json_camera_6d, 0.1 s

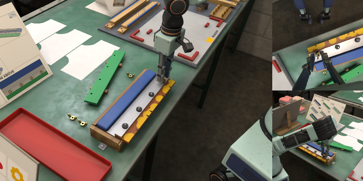R 101 -58 926, -5 72 70, -60 54 -59, 27. Base. Camera 1520, 5 -71 -70
{"arm": {"position": [0.101, -0.058, 0.926], "rotation": [0.798, 0.447, -0.404, -0.601, 0.537, -0.592], "gripper": 0.027}, "base": [0.000, 0.000, 0.000]}

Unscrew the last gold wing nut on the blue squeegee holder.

{"arm": {"position": [0.100, -0.055, 0.924], "rotation": [0.563, 0.596, -0.573, -0.825, 0.364, -0.432], "gripper": 0.044}, "base": [0.000, 0.000, 0.000]}
